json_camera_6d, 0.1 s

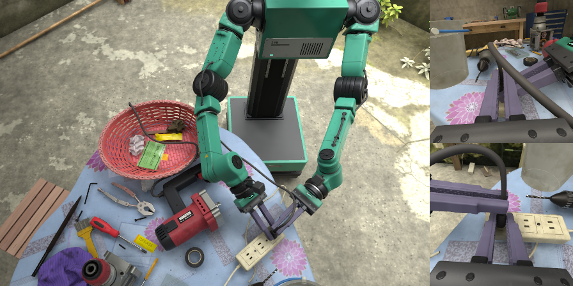R 163 254 890, 54 84 8, -77 54 -34, 15. L 171 233 859, -73 62 -29, -68 -64 37, 6. Camera 936, 0 -51 -86
{"right": {"position": [0.163, 0.254, 0.890], "rotation": [0.329, -0.120, -0.937, -0.772, 0.537, -0.340], "gripper": 0.015}, "left": {"position": [0.171, 0.233, 0.859], "rotation": [-0.042, -0.464, -0.885, -0.680, -0.635, 0.366], "gripper": 0.006}}

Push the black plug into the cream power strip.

{"right": {"position": [0.162, 0.258, 0.898], "rotation": [0.336, -0.106, -0.936, -0.772, 0.538, -0.338], "gripper": 0.000}, "left": {"position": [0.170, 0.235, 0.859], "rotation": [-0.043, -0.468, -0.883, -0.681, -0.633, 0.369], "gripper": 0.000}}
